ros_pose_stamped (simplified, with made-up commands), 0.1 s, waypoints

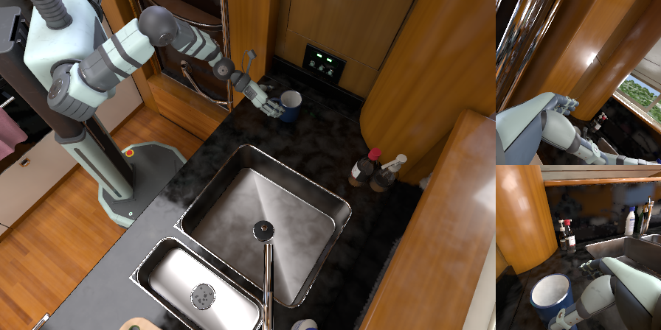R 647 -177 1015, 81 10 -58, 12 -99 0, 81, tips 13 -11 103, 17 90 104, 4 89 105, -11 90 102. L 434 73 1282, 17 -98 -9, -98 -18 5, 81, tips 13 10 103, 18 -89 104, 3 -89 105, -11 -90 102. Camera 423 -833 1856, 9 45 -89, 98 -18 1
right_pose: {position: {x: 0.6472, y: -0.1772, z: 1.0148}, orientation: {x: -0.886, y: -0.053, z: -0.460, w: 0.027}}
right_gripper: {position: 0.0806}
right_thumb: {thumb_x: 0.0129, thumb_y: -0.0107, thumb_z: 0.1032}
right_index: {index_x: 0.0174, index_y: 0.0895, index_z: 0.1038}
right_middle: {middle_x: 0.0037, middle_y: 0.0894, middle_z: 0.1051}
right_ring: {ring_x: -0.0105, ring_y: 0.0900, ring_z: 0.1021}
left_pose: {position: {x: 0.4336, y: 0.0733, z: 1.2819}, orientation: {x: 0.577, y: -0.461, z: 0.505, w: 0.446}}
left_gripper: {position: 0.0806}
left_thumb: {thumb_x: 0.0126, thumb_y: 0.0103, thumb_z: 0.1033}
left_index: {index_x: 0.0178, index_y: -0.0890, index_z: 0.1043}
left_middle: {middle_x: 0.0033, middle_y: -0.0895, middle_z: 0.1053}
left_ring: {ring_x: -0.0106, ring_y: -0.0901, ring_z: 0.1021}

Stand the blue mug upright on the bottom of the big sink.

right_pose: {position: {x: 0.6832, y: -0.1745, z: 0.9915}, orientation: {x: -0.886, y: -0.051, z: -0.460, w: 0.024}}
right_thumb: {thumb_x: 0.0130, thumb_y: -0.0099, thumb_z: 0.1038}
right_index: {index_x: 0.0173, index_y: 0.0896, index_z: 0.1038}
right_middle: {middle_x: 0.0037, middle_y: 0.0896, middle_z: 0.1050}
right_ring: {ring_x: -0.0105, ring_y: 0.0896, ring_z: 0.1025}
left_pose: {position: {x: 0.4334, y: 0.0729, z: 1.2814}, orientation: {x: 0.577, y: -0.462, z: 0.505, w: 0.445}}
